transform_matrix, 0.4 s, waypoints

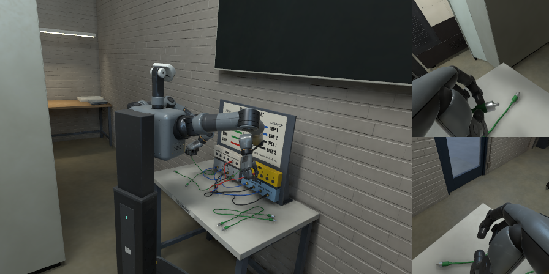R 288 -490 227, 18 -48 -86, -98 -3 -19, 8, tips 17 29 108, 25 64 109, 6 44 75, -13 40 66. L 474 79 169, 17 24 -96, 85 -53 2, 0, tips 15 -35 107, 25 -56 109, 6 -45 64, -14 -43 57. Base. Camera -934 -930 807, 81 51 -27, 55 -84 6
right matrix: -0.062 -0.982 0.180 0.288 -0.876 -0.033 -0.481 -0.490 0.478 -0.188 -0.858 0.227; gripper: 0.008; thumb: 0.017 0.029 0.108; index: 0.025 0.064 0.109; middle: 0.006 0.044 0.075; ring: -0.013 0.040 0.066
left matrix: 0.498 0.851 0.169 0.474 0.818 -0.525 0.235 0.079 0.289 0.021 -0.957 0.169; gripper: 0.000; thumb: 0.015 -0.035 0.107; index: 0.025 -0.056 0.109; middle: 0.006 -0.045 0.064; ring: -0.014 -0.043 0.057
base: 0.000 0.000 0.000

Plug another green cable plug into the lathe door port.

right matrix: -0.063 -0.982 0.180 0.288 -0.876 -0.032 -0.481 -0.490 0.478 -0.188 -0.858 0.227; gripper: 0.009; thumb: 0.017 0.028 0.108; ring: -0.013 0.041 0.066
left matrix: 0.805 0.537 0.252 0.508 0.519 -0.843 0.141 0.059 0.288 0.017 -0.957 0.185; thumb: 0.021 -0.048 0.101; index: 0.024 -0.042 0.099; middle: 0.006 -0.045 0.063; ring: -0.014 -0.043 0.056
